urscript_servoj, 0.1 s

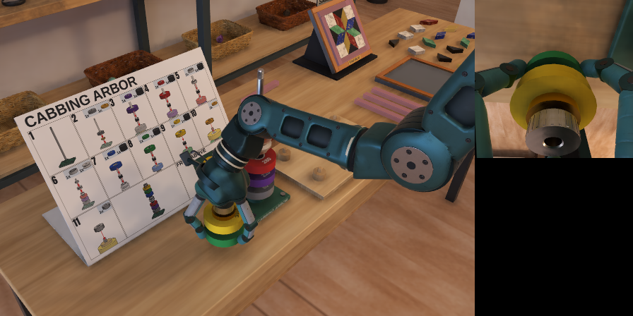R joints -1 13 72 36 -67 112, 483 64 54, -1 -1 -100, -51 -86 1, 69, tips 0 -43 152, 36 21 152, -37 22 152. Torso joints 813. Base. Camera 77 521 694, 50 -61 -61, -77 -64 0
servoj([-0.0113, 0.2249, 1.2626, 0.6337, -1.1661, 1.9594])
rq_move(137)
set_thumb([0.000, -0.043, 0.152])
set_index([0.036, 0.021, 0.152])
set_middle([-0.037, 0.022, 0.152])
set_torso([0.813])
set_base([0.000, 0.000, 0.0000])

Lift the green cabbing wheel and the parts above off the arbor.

servoj([-0.0055, 0.2430, 1.1354, 0.6721, -1.0748, 1.8777])
rq_move(162)
set_thumb([0.000, -0.027, 0.148])
set_index([0.017, 0.010, 0.146])
set_middle([-0.017, 0.010, 0.146])
set_base([0.000, 0.000, -0.0001])
